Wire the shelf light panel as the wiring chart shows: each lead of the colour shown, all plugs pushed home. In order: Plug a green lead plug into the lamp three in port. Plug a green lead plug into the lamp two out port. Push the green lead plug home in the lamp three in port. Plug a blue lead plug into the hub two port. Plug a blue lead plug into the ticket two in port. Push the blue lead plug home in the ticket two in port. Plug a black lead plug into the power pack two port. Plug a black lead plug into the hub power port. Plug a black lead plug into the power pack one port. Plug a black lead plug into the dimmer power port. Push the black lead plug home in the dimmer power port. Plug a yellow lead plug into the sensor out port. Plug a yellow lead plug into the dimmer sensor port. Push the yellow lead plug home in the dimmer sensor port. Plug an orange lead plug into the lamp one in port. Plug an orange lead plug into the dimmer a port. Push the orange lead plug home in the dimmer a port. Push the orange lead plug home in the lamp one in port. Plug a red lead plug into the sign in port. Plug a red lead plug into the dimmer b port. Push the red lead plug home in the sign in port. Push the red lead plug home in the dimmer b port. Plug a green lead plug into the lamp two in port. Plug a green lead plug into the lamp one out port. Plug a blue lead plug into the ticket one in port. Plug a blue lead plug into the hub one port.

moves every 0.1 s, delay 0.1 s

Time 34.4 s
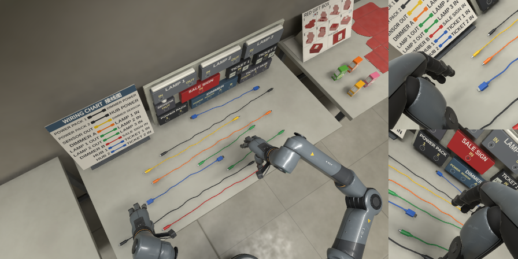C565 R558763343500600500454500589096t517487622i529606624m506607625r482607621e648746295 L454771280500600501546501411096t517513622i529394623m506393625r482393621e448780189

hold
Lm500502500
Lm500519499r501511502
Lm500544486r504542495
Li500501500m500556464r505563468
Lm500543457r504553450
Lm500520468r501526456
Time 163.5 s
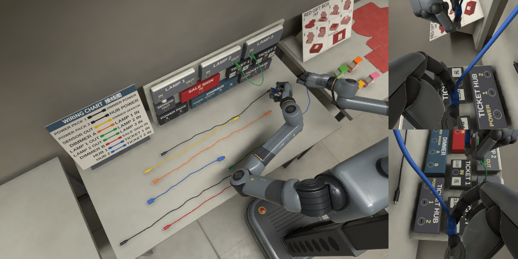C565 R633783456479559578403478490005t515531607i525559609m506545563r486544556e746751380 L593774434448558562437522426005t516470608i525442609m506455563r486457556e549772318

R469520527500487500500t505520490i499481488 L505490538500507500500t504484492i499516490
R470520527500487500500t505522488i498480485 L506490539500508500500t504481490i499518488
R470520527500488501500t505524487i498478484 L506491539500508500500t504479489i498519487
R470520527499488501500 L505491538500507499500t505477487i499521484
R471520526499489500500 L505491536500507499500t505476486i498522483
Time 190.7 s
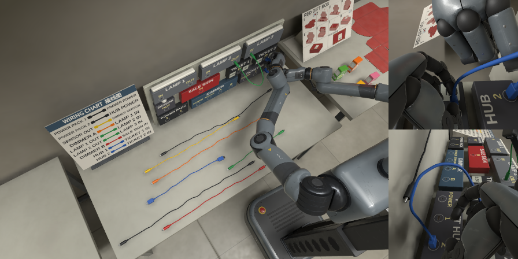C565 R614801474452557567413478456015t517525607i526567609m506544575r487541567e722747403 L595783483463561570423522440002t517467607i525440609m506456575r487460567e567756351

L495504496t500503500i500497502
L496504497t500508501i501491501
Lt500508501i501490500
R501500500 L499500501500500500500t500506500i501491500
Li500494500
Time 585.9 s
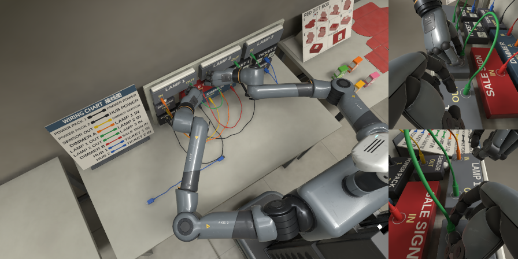C565 R516758436457563564410479461000t516534608i525556610m506545563r486543557e646735402 L491747405462563567425521438009t517472608i525436609m506456575r487460567e494738272

Rt504517491i499484488
R500500503t505520490i499482487
Rt505522488i499480485
Rt505524486i498478483
Rt505525485i498477482
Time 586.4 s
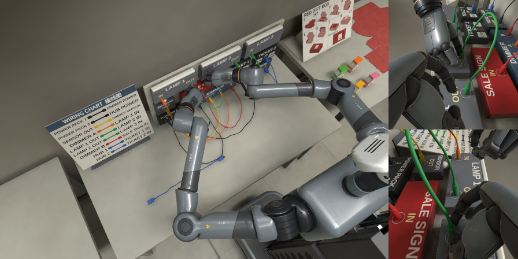C565 R516758437457564564410479461000t517535608i525556609m506545563r486543557e646735402 L491746405462563567425521438009t517472608i525436609m506456575r487460567e494738272

hold
R499501503t506525485
R499500504
R499500504
hold
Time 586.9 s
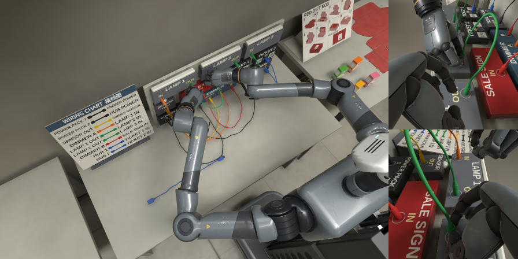C565 R516758437457564564410479461000t516535608i525556610m506545563r486543557e645735402 L491746405462563567425521438009t517472608i525436609m506456575r487460567e494738272

R499501505
hold
R499500504500500500500
hold
hold
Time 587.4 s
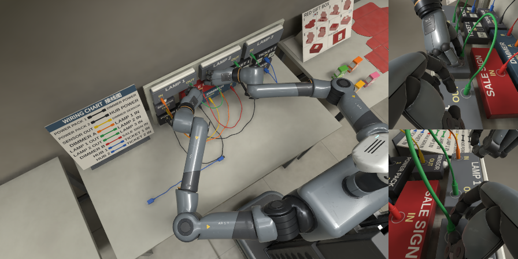C565 R516757437457564564410479461000t516535608i525556610m506545563r486543557e645735402 L491746405462563567425521438009t517472608i525436609m506456575r487460567e494738272

R499501505
hold
R498501506
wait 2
R498502506504500493500
R497503505509500486500
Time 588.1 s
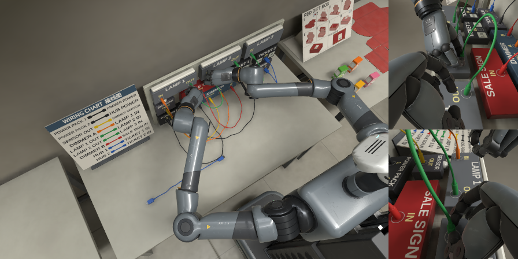C565 R516757437457564564411479461000t517535608i525556610m506545563r486543557e645735402 L491746405462563567425521438009t517472608i525436609m506456575r487460567e494738272

R497502505511501484500e484471501
R497502505510501484500e483473499
R498502505510500483500
R498503505509500485500
R500501504501500497500
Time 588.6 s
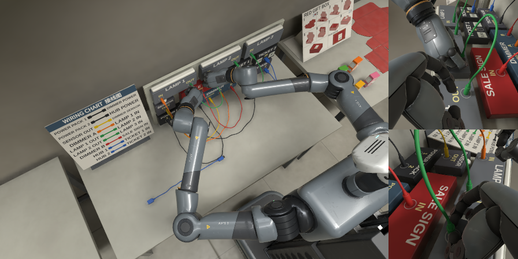C565 R516758438474561575409511460000t516535608i525556610m506545563r486543557e637722402 L491746405462563567425521438009t517472608i525436609m506456575r487460567e494738272

R501500504493500509500
R501500504490500515500
R502501504490501516500
R502501504490501516500
R501500504490500517500
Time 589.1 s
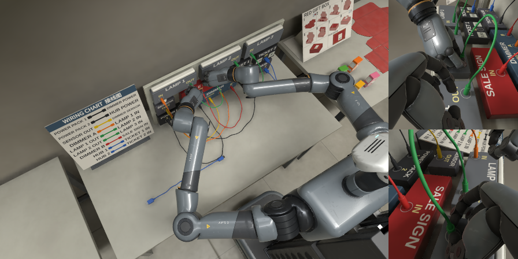C565 R516758438466563570409496460000t515535608i525556610m506545563r486543557e641727403 L491746405462563567425521438009t517472608i525436609m506456575r487460567e494738272

R501500504490500517500
R502500504491500514500
R501501503499500503500
R499501503506501492500
R499501503505501492500
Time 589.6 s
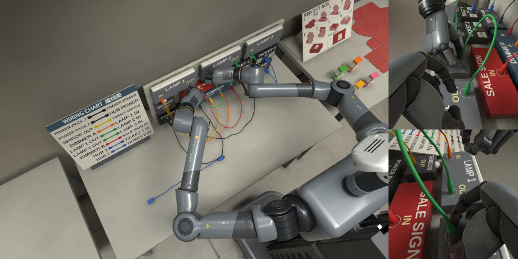C565 R516758438452563561413470462000t515535608i525556610m506545563r486543557e646737402 L491746405462563567425521438009t517472608i525436609m506456575r487460567e494738272

hold
Rt507525483
R501501503
hold
R499501503
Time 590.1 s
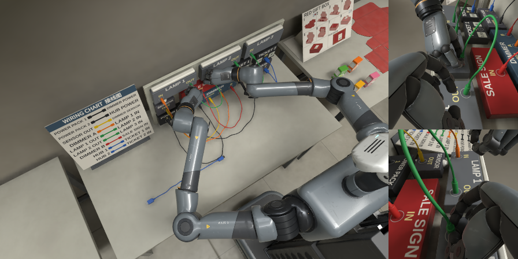C565 R515758438456564564411478461000t516535608i525556610m506545563r486543557e645734402 L491746405462563567425521438009t517472608i525436609m506456575r487460567e494738272

R498501504
hold
R498501505
R498501506
R498501507
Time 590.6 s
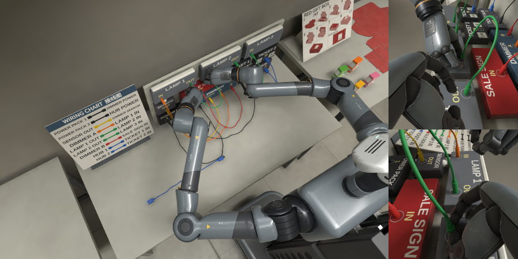C565 R515758438457564564411478461000t516535608i525556610m506545563r486543557e644734402 L491746405462563567425521438009t517472608i525436609m506456575r487460567e494738273

hold
hold
R499501503
R501501500
R501501498
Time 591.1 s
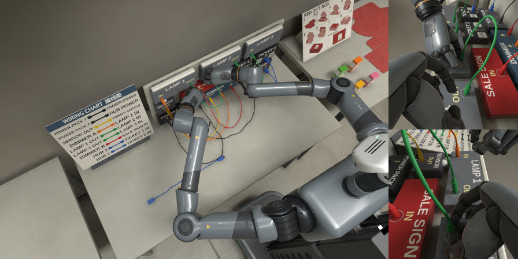C565 R515758438457564564411478461000t516535608i525556610m506545563r486543557e644734402 L491746405462563567425521438009t517472608i525436609m506456575r487460567e494738272

R501501497t507523485i499478483r500500499
Rt507524484i498478482
Rt508525483i499477481
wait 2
R500501500
R500501502
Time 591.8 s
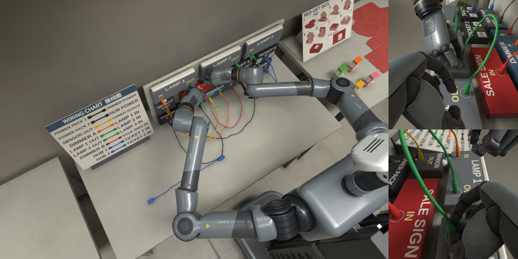C565 R515758438457564564410478461000t516535609i525556610m506545563r486543556e645734402 L491747405462563567425521438009t517472608i525436609m506456575r487460567e494738273

R499501504
R499501505t507523485i498479483
Rt507525483i498477481
R499501504
R499501502
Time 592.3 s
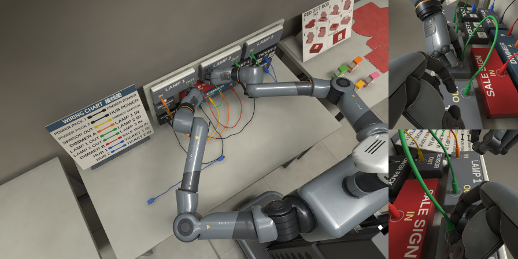C565 R515758438457564564411478461000t516535609i525556610m506545563r486543556e644734402 L491746405462563567425521438009t517472608i525436609m506456575r487460567e494738272

R500501500t506520488i499482487
Rt502507497i499493496
Rt500499500i500501500
Rt500498500
Rt500497500i500502500
Rt500497500i500503500
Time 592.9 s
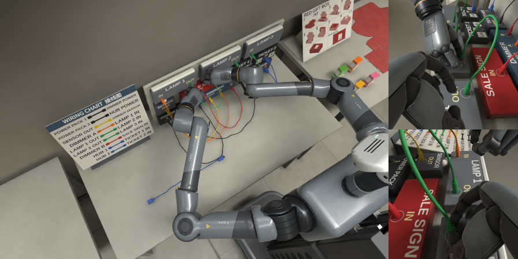C565 R515758438457564564410478461001t516534608i525557610m506545563r486543556e645734402 L491747405462563567425521438009t517472608i525436609m506456575r487460567e494738273

Rt501494500i501507500m500499502r500499502
Ri501507499m500499506r500499505
Rt501497499r500500506
Rt500500499i500501499m500500506r500499505
R501498498m500500506r500499505
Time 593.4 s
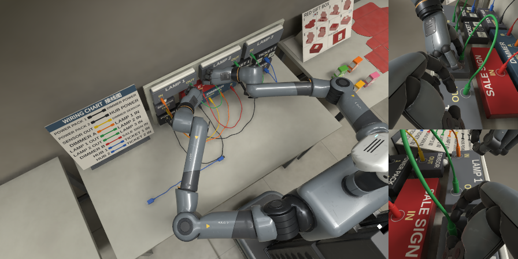C565 R515758438457564564410478461010t517528608i526564609m506544568r487542560e645734402 L491747405462563567425521438009t517472608i525436609m506456575r487460567e494738273

R507490493t500501500m500500505r500499504
R514481489r500499504
R518478487m500500502
R518481489
R511489494500500499500
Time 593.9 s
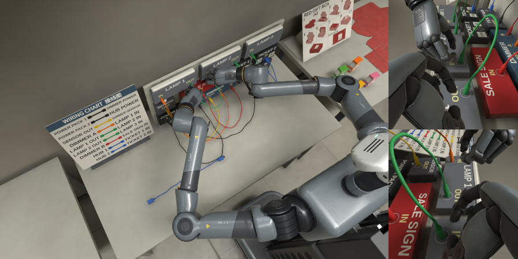C565 R520751434457563564411478461009t517529608i526564609m506544574r487540566e650732404 L491747405462563567425521438009t517472608i525436609m506456575r487460567e494738272

R503496498
hold
hold
Le499496499
R501500500 L501499500e496482497
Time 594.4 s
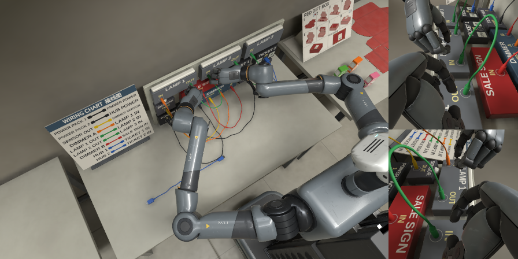C565 R523749433457564564410479461009t517529608i526564609m506544575r487540567e653730404 L491747405462563567425521438009t517472608i525436609m506456575r487460567e494738272

Le495473494
Le495468497
Le496468498
Re500496501 Le499472498
L501500500e499475499
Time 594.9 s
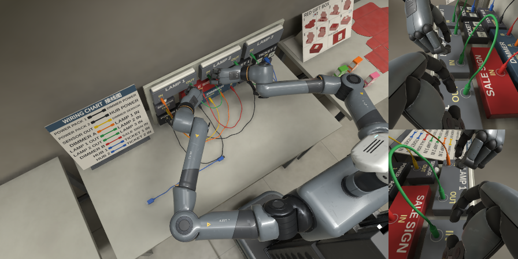C565 R523749433457564564410479461009t517529608i526564609m506544575r487540567e653731404 L491747405462563567425521438009t517472608i525436609m506456575r487460567e492725271

Re500497500 Le500475500
Le501476500
Le501479502
R500499500 Le502479501
L500500499
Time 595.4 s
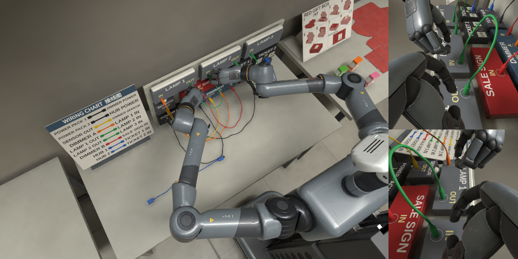C565 R523749433457564564410479461009t517529608i526564609m506544575r487540567e653729404 L491747405462563567425522437009t517472608i525436609m506456575r487460567e492712271

Le501494501
hold
hold
R501500499t500499500i500501500 L500500499t500501500i500498500
R508500495500503500500t500495500i500505500 L501500491500496500500t500504500i501495500
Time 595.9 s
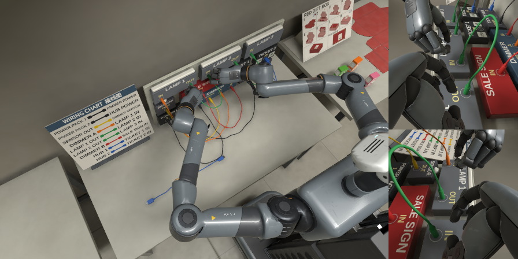C565 R523748433457564564410479461009t517529608i526564609m506544575r487540567e653729405 L491747405462563567425522437009t517472608i525436609m506456575r487460567e493707271

R516500490500507500500 L502500481500492500500e501511479
R523499484500511500500 L503499472500489500500
R528499481500513500500 L502499466500486500500
R530499481500514500500 L502499464501484500500
R531499481501514500500 L501499464501484500500
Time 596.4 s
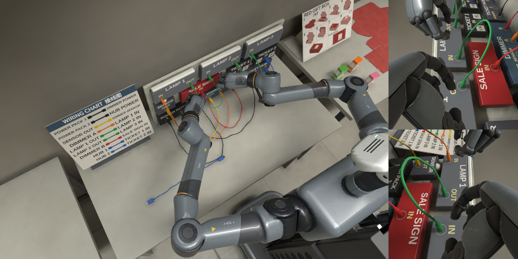C565 R533749426467564569406478475016t517524608i526569609m506544575r487540567e660735404 L491747394452564560436521426015t517475608i526431609m506456575r487460567e494712259

R531499481501515500500 L501499464500485500500
R529500481500514500500 L502499465500485500500
R525501484500512499500 L502500471500487500500
R520501488500509499500 L502501478500490500500
R511501493500506499500 L501501488
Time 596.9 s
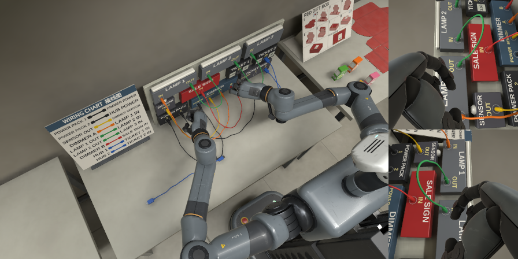C565 R549748416485563576402478499016t517524608i526569609m506544575r487540567e665740402 L492746374437563545459521411015t517476608i526431609m506456575r487460567e501702245

L500500496500498500500
hold
hold
hold
hold
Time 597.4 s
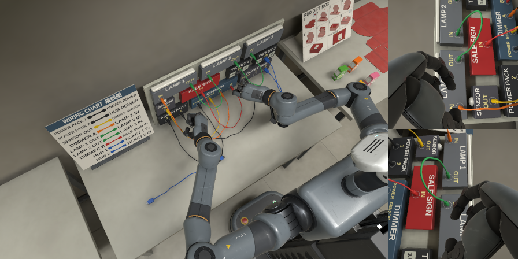C565 R552748415490563577402479504016t517524608i526569609m506544575r487540567e665741402 L492747371435563541463521409015t517476608i526431609m506456575r487460567e503697244

L501500500
L501500501
hold
hold
hold
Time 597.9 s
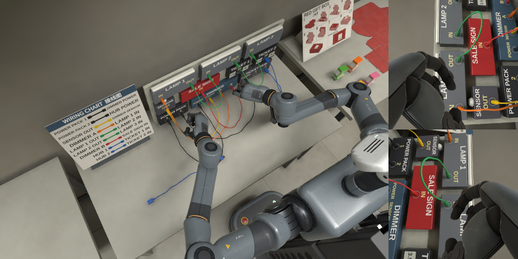C565 R552748415490563577402479504016t517524608i526569609m506544575r487540567e665741402 L492747371435563541463522409015t517476608i526431609m506456575r487460567e503697244

B500500499
B500500493
B500500484
B500500475
R502500501 L502500501 B500500467
B500500460
